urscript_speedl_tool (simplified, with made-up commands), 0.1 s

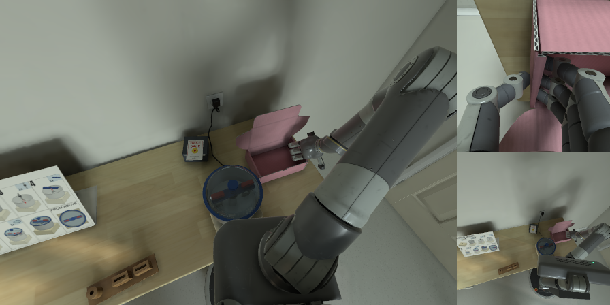R 339 841 564, -22 86 47, -94 -5 -35, 7, tips 0 -16 176, 30 14 178, 0 14 178, -30 14 178. Base. Head -4 57. Camera 901, 0 84 55, 100 0 0

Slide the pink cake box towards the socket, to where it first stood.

speedl(in_tool([-0.095, 0.056, 0.061, -0.02, 0.00, -0.04]), a=5)
rq_move(255)
set_thumb([0.000, 0.000, 0.000])
set_index([0.000, 0.000, 0.000])
set_middle([0.000, 0.000, 0.000])
set_ring([0.000, 0.000, 0.000])
set_base([0.000, 0.000, 0.00])
set_head([0.00, 0.00])
